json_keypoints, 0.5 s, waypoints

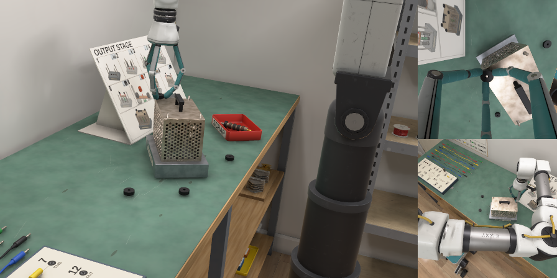R 528 -315 173, 0 0 -100, -87 49 0, 20, tips 0 -16 197, 13 9 198, -16 5 198. Base. Camera 8 906 560, 27 -89 -36, -94 -32 9
{"arm": {"points": [527.4, -314.5, 292.8, 544.8, -324.3, 172.8, 510.3, -305.1, 172.7], "thumb": [0.0, -16.5, 196.9], "index": [12.6, 9.3, 197.5], "middle": [-15.6, 5.0, 197.8]}, "base": [0.0, 0.0, 0.000]}

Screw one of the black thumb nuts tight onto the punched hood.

{"arm": {"points": [525.9, -314.3, 293.6, 524.1, -326.5, 173.6, 528.0, -302.0, 173.6], "thumb": [0.0, -2.7, 192.6], "index": [-5.8, -1.2, 189.5], "middle": [6.1, -4.6, 188.7]}, "base": [0.1, 0.6, 0.000]}
